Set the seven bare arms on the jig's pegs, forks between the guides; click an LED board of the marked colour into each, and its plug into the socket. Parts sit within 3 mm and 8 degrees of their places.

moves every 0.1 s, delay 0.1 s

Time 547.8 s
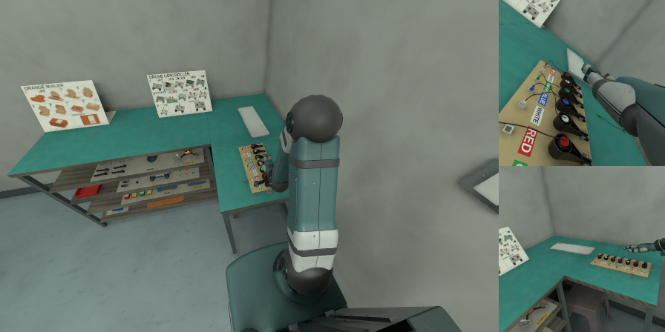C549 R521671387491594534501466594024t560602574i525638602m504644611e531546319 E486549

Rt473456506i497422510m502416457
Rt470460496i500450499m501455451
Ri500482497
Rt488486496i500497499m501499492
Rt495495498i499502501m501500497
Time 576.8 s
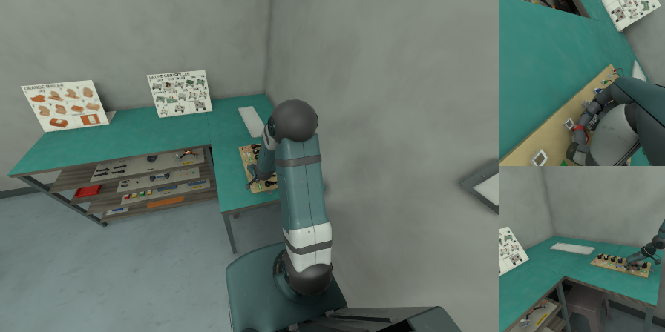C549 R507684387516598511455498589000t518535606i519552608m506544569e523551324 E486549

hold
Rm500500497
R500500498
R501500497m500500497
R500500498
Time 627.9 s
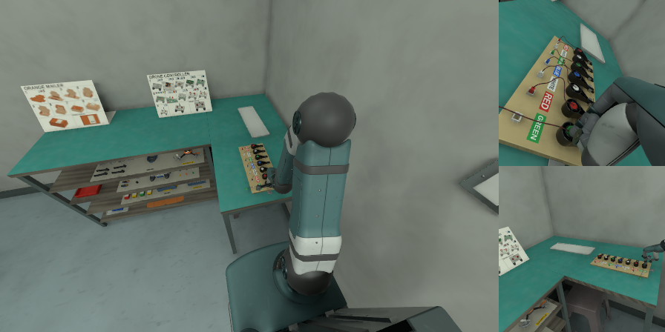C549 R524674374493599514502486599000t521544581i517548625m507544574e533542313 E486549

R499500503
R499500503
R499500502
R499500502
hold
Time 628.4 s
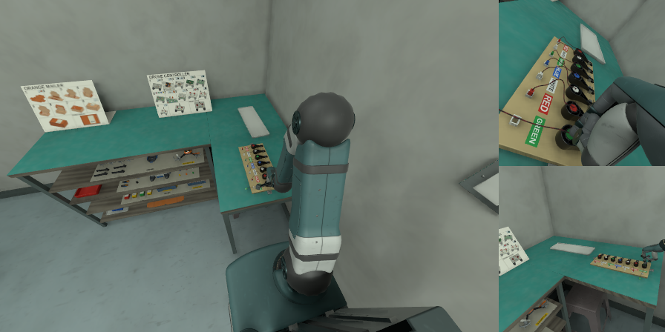C549 R524674375493599514502486599000t521544581i517548625m507544574e533542313 E486549

R500501501
R500501501
R500501501i500499500
R500502501
Ri500501500
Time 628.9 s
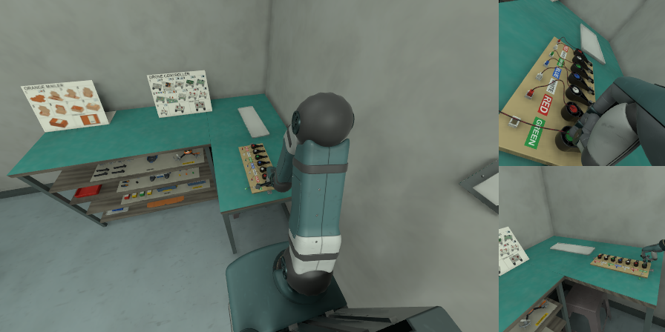C549 R524674376493599514502486599000t521544581i517546624m507544574e532543314 E486549

hold
hold
R500501499
R500501498
Ri499503501
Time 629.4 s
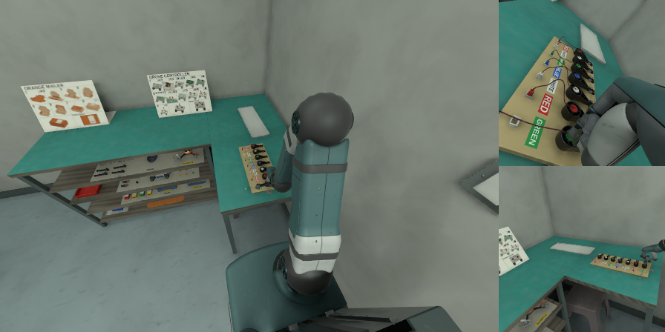C549 R524675375493599514502486599000t521544581i518545624m507544574e532543314 E486549

R500502499
R500503499i499504501
R500504499
R500507500i499504501
R501508500
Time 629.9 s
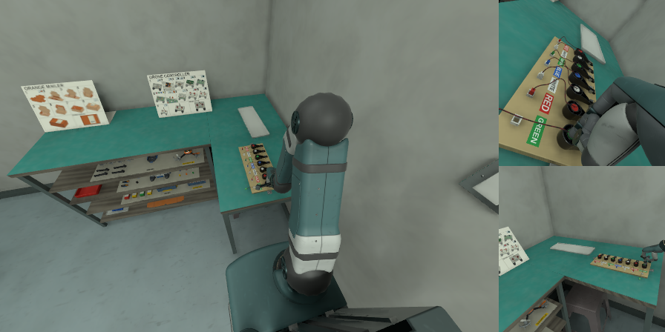C549 R524675376493599514502486599000t521544581i518545623m507544574e532543315 E486549

R501511499i499508502
R500513499
R500516499i498509503
R500518499i498510503
R500519499
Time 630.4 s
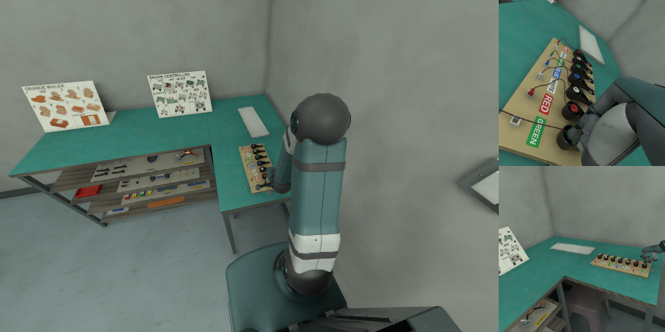C549 R524675377492598516503484599000t521543581i518544623m507544574e532544316 E486549

Ri499508503
hold
Ri498509503
Ri498512503
Ri498513504
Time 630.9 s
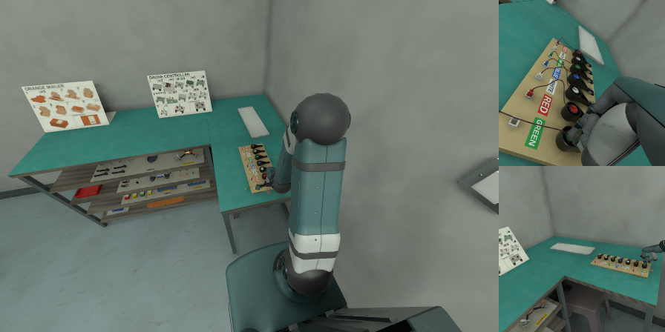C549 R524675377492598516503484599000t521544581i518543623m507544574e532544316 E486549

R500521498497499499500i498514504
R500522499i498514504
Ri498512504
hold
Ri498514504
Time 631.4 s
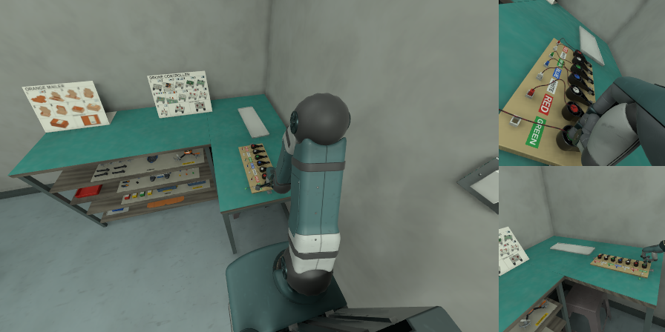C549 R523675377492598516502484599000t521544581i518544623m507544574e532544317 E486549

Ri497517505
hold
hold
R500516499i497517505
R500511499
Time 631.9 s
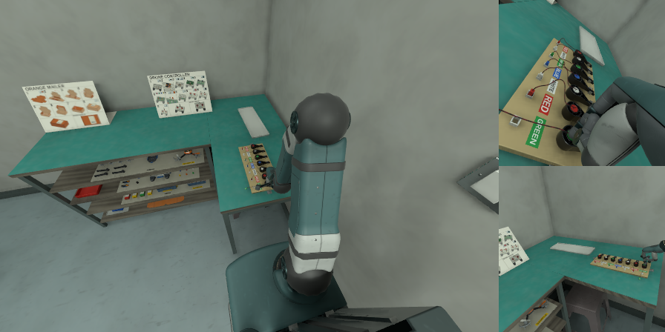C549 R523675377492598516502484599000t521544581i518545623m507544574e532544317 E486549

R501507500
R501503500i497518504
R501501501i497519504
R501500502i498514504
R501500504i498512503
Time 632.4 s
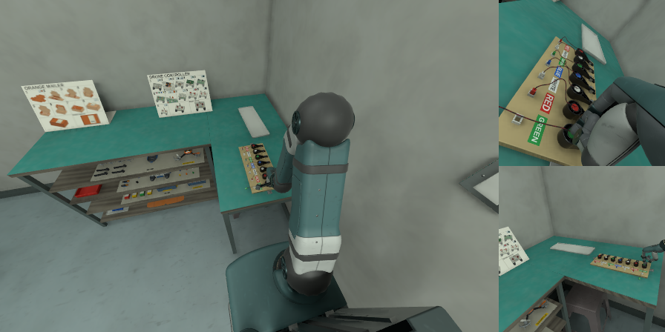C549 R524674375493599513502487599000t521544581i517552625m507544574e533542313 E486549

R500501506i498509502
R500502504500500500500i499503501
Ri500498500
R501501500i501492499
Ri501495499
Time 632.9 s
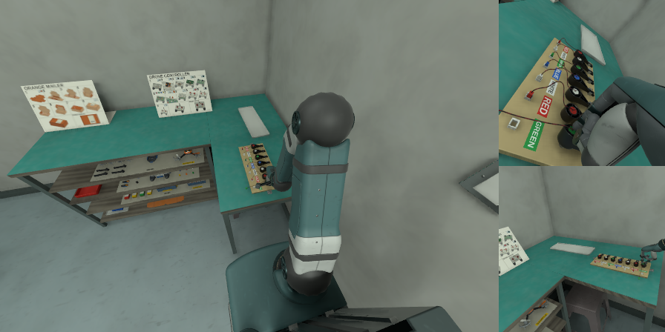C549 R524674376493599514502486599000t521544581i515559627m507544574e532542313 E486549

Ri501496499
Ri500496499
Ri500496499
Ri500496499
Ri500499499
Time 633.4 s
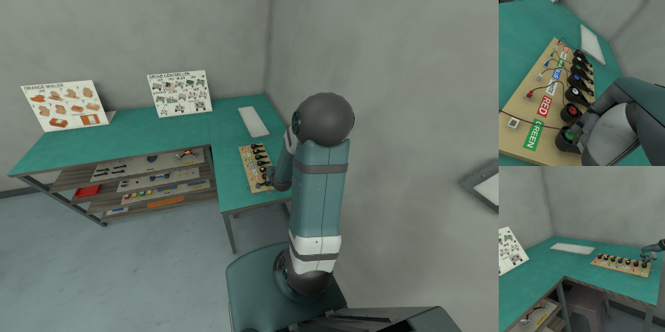C549 R524674376493599514502486599000t521544581i517552626m507544574e533542313 E486549

Ri500498499
Ri500498499
Ri500501500
hold
hold
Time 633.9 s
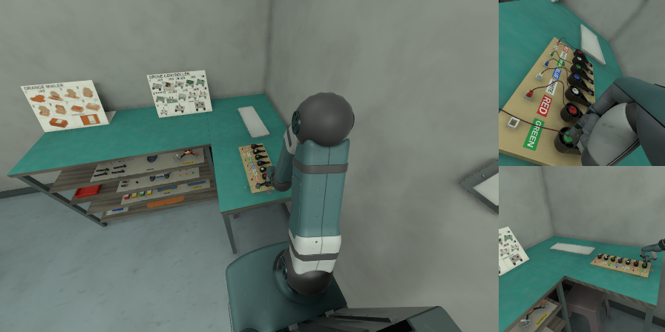C549 R524674376493599514502486599000t521544581i518546624m507544574e533542313 E486549

R500494500
R500487502
R500482508i499502501
R499482516
R498484519
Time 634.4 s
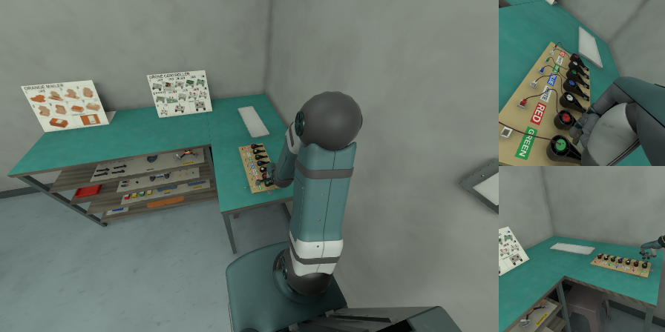C549 R524668379493599514502486599000t521544581i517547624m507544574e533540309 E486549

R498488517
R499493510
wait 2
R500500500
R501501499
R507504493499502500500
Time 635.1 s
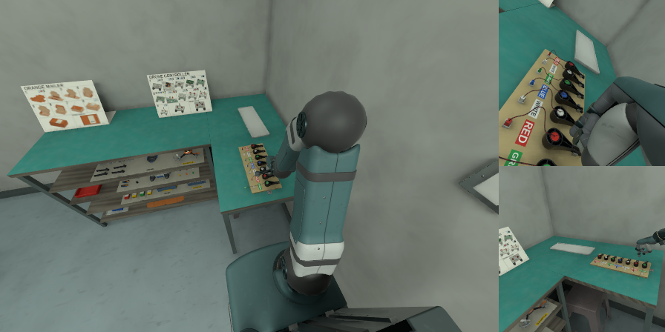C549 R523664384493599514502486599000t521544581i517548625m507544574e533539307 E486549

R515507486498504500500
R520510479497505500500
R522513476497505500500
R519516479497505500500
R513519485498503500500
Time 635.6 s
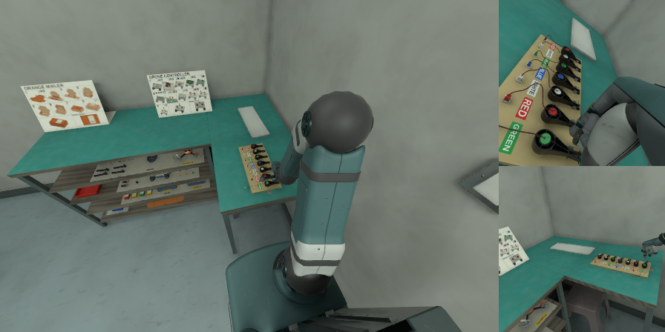C549 R530668376494599511508490599000t521544581i517548625m507544574e535539306 E486549

R507520492499502500500
R503519498
R501514501
R500508503
R500504503
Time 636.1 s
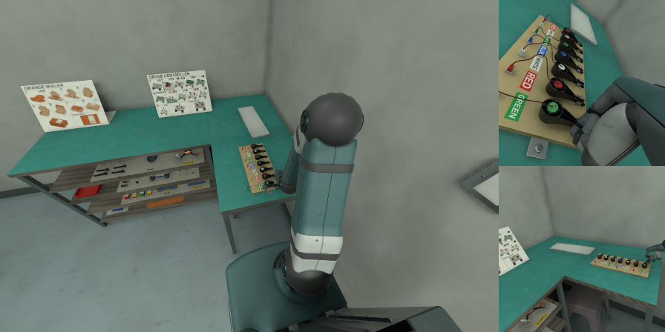C549 R534678372494599509512492599000t521544581i517548625m507544574e537544315 E486549

R499502503
R499500503500499500500
R499499503
hold
R500500501
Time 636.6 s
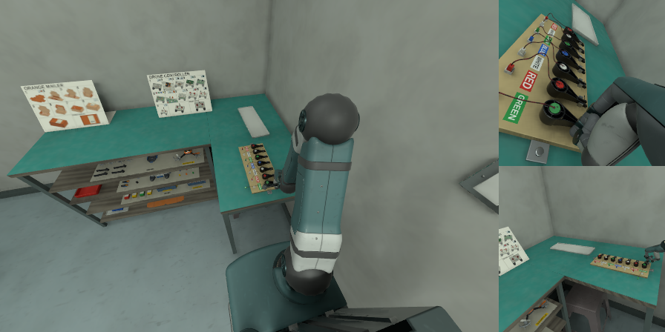C549 R534679374494599509511492599000t521544581i517548625m507544574e537544316 E486549

hold
hold
hold
hold
hold
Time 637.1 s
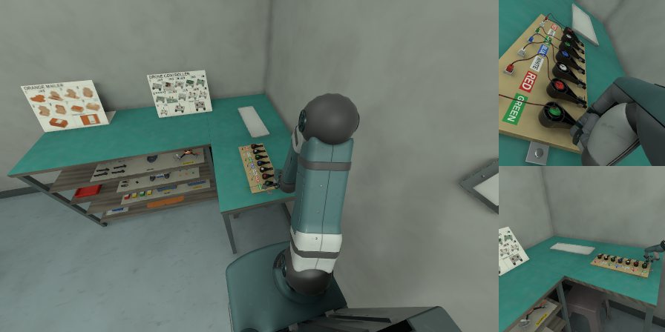C549 R534679374494599509511492599000t521544581i517548625m507544574e537544316 E486549

hold
hold
hold
hold
hold
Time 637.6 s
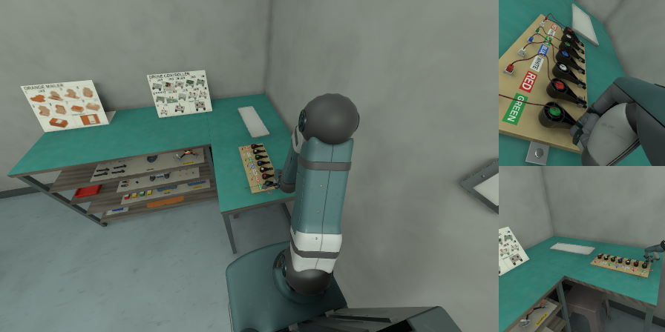C549 R533679374494599509511492599000t521544581i517548625m507544574e537544316 E486549

hold
hold
hold
hold
hold
